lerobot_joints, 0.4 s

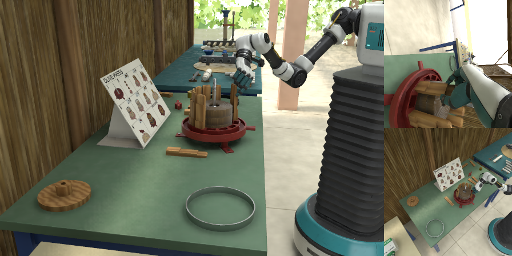R joints 40 17 95 45 -87 -73, 635 -262 183, 55 -14 -83, 29 96 3, 17, tips 16 25 124, 16 68 126, 6 45 63, -11 43 56, -22 42 51. Torso joints 303. Base. Camera 1617 706 560, -58 -73 -36, -79 62 0
{"j1.pos": 40.4, "j2.pos": 17.2, "j3.pos": 94.7, "j4.pos": 44.6, "j5.pos": -86.8, "j6.pos": -73.1, "grip.pos": 17, "thumb_x.pos": 16.2, "thumb_y.pos": 24.8, "thumb_z.pos": 124.3, "index_x.pos": 16.2, "index_y.pos": 67.8, "index_z.pos": 125.7, "middle_x.pos": 6.4, "middle_y.pos": 45.1, "middle_z.pos": 63.1, "ring_x.pos": -10.5, "ring_y.pos": 43.3, "ring_z.pos": 55.8, "little_x.pos": -22.1, "little_y.pos": 42.0, "little_z.pos": 51.1, "t1.pos": 303.1, "forward.pos": 0.0, "left.pos": 0.0, "turn_left.pos": 0.0}

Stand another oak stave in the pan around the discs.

{"j1.pos": 39.5, "j2.pos": 17.1, "j3.pos": 94.1, "j4.pos": 44.5, "j5.pos": -85.6, "j6.pos": -73.9, "grip.pos": 1, "thumb_x.pos": 17.5, "thumb_y.pos": 45.1, "thumb_z.pos": 118.9, "index_x.pos": 18.4, "index_y.pos": 47.3, "index_z.pos": 119.6, "middle_x.pos": 6.4, "middle_y.pos": 45.1, "middle_z.pos": 63.0, "ring_x.pos": -10.7, "ring_y.pos": 43.6, "ring_z.pos": 55.5, "little_x.pos": -21.7, "little_y.pos": 41.9, "little_z.pos": 51.1, "t1.pos": 303.1, "forward.pos": 0.1, "left.pos": 0.0, "turn_left.pos": 0.0}
